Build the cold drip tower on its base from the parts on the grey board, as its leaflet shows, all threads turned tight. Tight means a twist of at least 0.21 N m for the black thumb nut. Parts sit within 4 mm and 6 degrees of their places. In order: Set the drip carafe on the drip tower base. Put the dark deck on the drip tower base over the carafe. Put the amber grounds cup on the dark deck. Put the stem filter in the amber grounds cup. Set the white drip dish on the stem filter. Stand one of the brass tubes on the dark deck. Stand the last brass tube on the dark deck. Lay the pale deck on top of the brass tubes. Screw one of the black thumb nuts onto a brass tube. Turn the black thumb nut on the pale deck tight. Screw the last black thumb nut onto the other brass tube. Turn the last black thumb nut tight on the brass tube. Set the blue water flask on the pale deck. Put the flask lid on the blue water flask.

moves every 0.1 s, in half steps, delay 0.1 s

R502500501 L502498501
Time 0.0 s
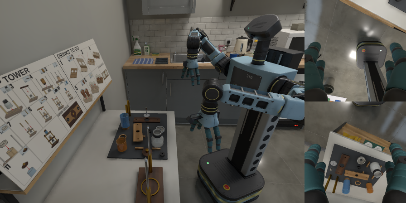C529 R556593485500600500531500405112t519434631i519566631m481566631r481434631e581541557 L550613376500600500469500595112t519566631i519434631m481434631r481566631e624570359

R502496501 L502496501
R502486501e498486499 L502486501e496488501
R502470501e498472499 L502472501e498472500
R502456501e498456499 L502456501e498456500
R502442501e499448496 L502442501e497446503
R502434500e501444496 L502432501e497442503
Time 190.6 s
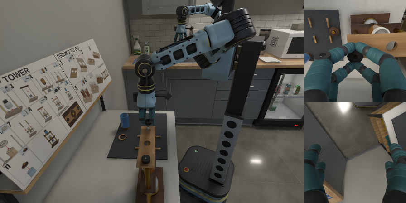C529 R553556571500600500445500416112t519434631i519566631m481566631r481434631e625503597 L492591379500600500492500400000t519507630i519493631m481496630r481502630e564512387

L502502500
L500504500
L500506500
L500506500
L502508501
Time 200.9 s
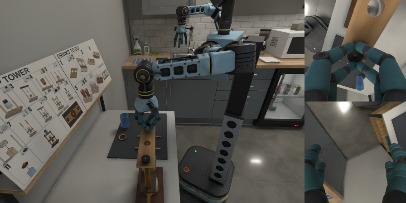C529 R553556571500600500445500416112t519434631i519566631m481566631r481434631e625503597 L491596379500600500406500465000t519507631i519492631m481497628r481508630e568532379

hold
L504498499500500500500
hold
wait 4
Lm500494502r500501500
Lm500493502r500502500
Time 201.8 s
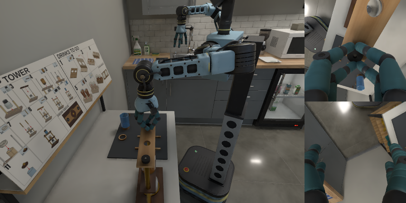C529 R553556571500600500445500416112t519434631i519566631m481566631r481434631e625503597 L491596379500600500406500466000t519507631i519492631m481497629r481508630e568532379

Li500501500
L504500501500494500500t500501500i500499500m500493502r500503501
L504502501500484500500t500504500i500496500m500491502r500504501
L504502501500446500500t500506500i500494500m500490502r500506500
L504502499500404500500t500506500m500492502r500505500
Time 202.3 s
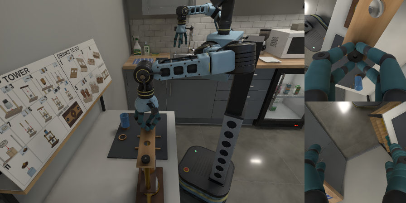C529 R553556571500600500445500416112t519434631i519566631m481566631r481434631e625503597 L492596379500600501408500460002t519509631i519490631m481491630r481511631e568532379

L504500499500372500500m500495501r500503500
L502498501500358500500
L502498501500354500500m500500501
L502498501500354500500m500501500r500499500
L502498501500354500500
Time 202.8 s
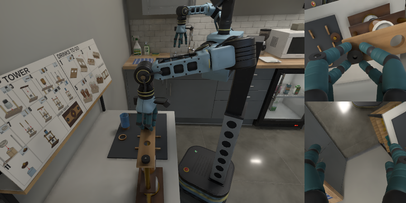C529 R553556571500600500445500416112t519434631i519566631m481566631r481434631e625503597 L492596379500600500479500402012t519514631i519486631m481485631r481515631e567528380

L504498501500354500500
L504498501498354500500e498480507
L504498501498354500500
L502498500500354502500
L502498500500354502500
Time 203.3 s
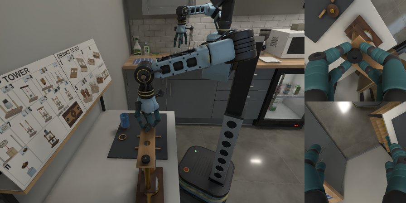C529 R553556571500600500445500416112t519434631i519566631m481566631r481434631e625503597 L492596379500600499576500435012t519514631i519486631m481486631r481514631e567524381

L502498500500354502500
L502498501500354500500
L502498501500354500500
L504498501500354500500
L504498499500354500500
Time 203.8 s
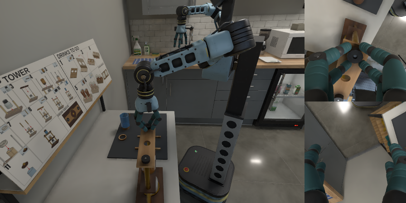C529 R553556571500600500445500416112t519434631i519566631m481566631r481434631e625503597 L492596379501600499593500537012t519514631i519486631m481486631r481514631e564518383

L504498499500354500500
L502498501498354500500
L502498501498354500500
L502498501498354500500
L504498501499354502500
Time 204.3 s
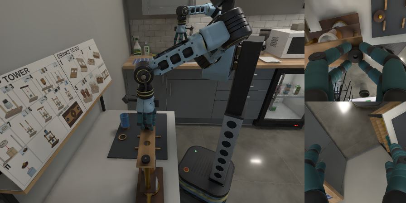C529 R553556571500600500445500416112t519434631i519566631m481566631r481434631e625503597 L492596379501600500511500599012t519514631i519486631m481486631r481514631e561511387

L504498501500354502500
L504498501500354502500
L502498500500354500500
L502498500500358500500
L502498500500398500500
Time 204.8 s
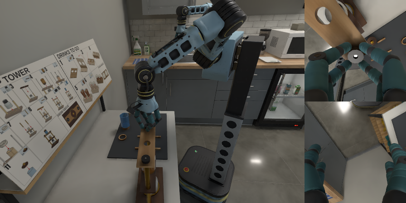C529 R553556571500600500445500416112t519434631i519566631m481566631r481434631e625503597 L492596379501600501417500556012t519514631i519486631m481486631r481514631e557504393

L504498499500444500500
hold
hold
hold
L502498501
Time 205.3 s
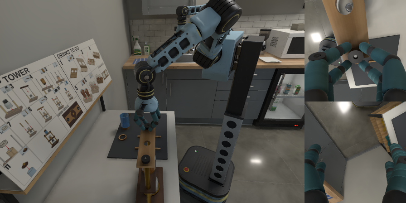C529 R553556571500600500445500416112t519434631i519566631m481566631r481434631e625503597 L492596378500600501403500524012t519514631i519486631m481486631r481514631e555501395

hold
hold
L504498501500506500500t500496500i500504500m500505500r500496500
L504498501498518500500
L504498501498558500500t500498500i500502500m500502500r500498500
L504498501500600502500t500493497i500512495m500511495r500488495
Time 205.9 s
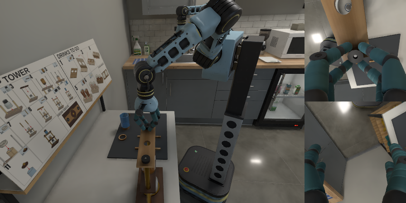C529 R553556571500600500445500416112t519434631i519566631m481566631r481434631e625503597 L492596379501600501404500528007t519511631i519488631m481489631r481512631e555501395

L502500500500630502500t500486493i500523488m500522488r500477488e524530472
L502500500500642502500t500483491i500526485m500526485r500474485
L502498501500646502500
L502498501500646502500t499490495i500519489m500520488r500478487
L502496501500646502500t499493497i500516491m500514492r500483490
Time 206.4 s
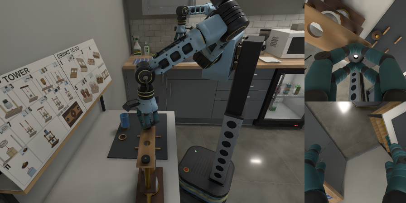C529 R553556570500600500445500416112t519434631i519566631m481566631r481434631e625503597 L492596378500600501460500592000t520502627i519497628m481498627r481505628e560507390

L502498501500646502500t499495498i500514492m500511494r500485492
L504498501500646502500t499497499i500511494m500509496r500487494
L505498503500646500500t499498500i500509496m500506497r500490495
L505498503500646500500t499500500i500506497m500504498r500492497
L504498501500646500500t499501501i500504498m500502499r500495498
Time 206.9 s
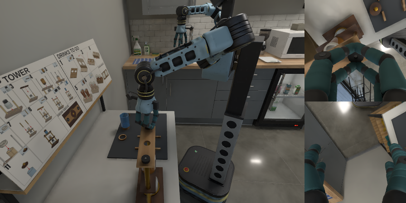C529 R553556571500600500445500416112t519434631i519566631m481566631r481434631e625503597 L491596379500600501562500578000t520503628i519496629m481498628r481505629e564516385

L504498501500646500500t499502501i500502499m500500501r500497499
L504500501500646500500t499503502i500501500m500499501r500499500
L504500501500646500500t499503502i500500501m500498501r500499500
L504500501500646500500t499504502m500498501r500501500
L504500501500646500500i500499500m500497501r500501500
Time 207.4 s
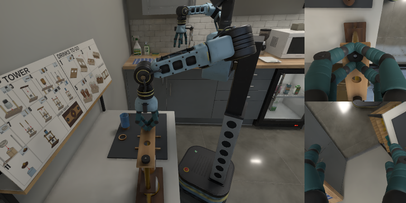C529 R553556571500600500445500416112t519434631i519566631m481566631r481434631e625503597 L492596379500600501598500482000t519505629i519494630m481496629r481506630e566522382

L504500501500646498500
L504500501500646498500m500497501r500501501
L504500501500648500500r500501501
L504500501500648500500i500501500m500498501
L504502501500646500500
